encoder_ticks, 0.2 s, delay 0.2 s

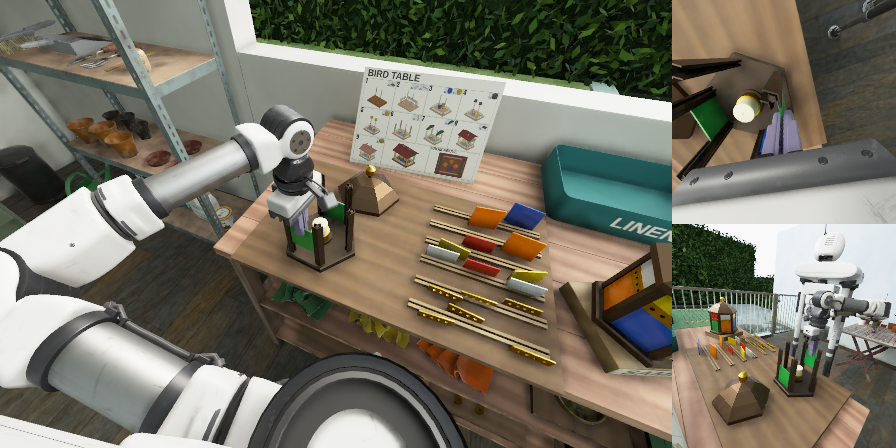R joints -86 100 80 124 77 93 71, 599 156 139, 0 0 -100, -94 33 0, 2. Torso joints 638. Base. Camera 247 14 577, 65 12 -75, 18 -98 0
1065,3180,2955,3455,2919,3111,2852,2,638,0,0,2048

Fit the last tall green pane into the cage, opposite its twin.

1065,3151,3011,3471,2974,3079,2845,20,638,0,0,2048
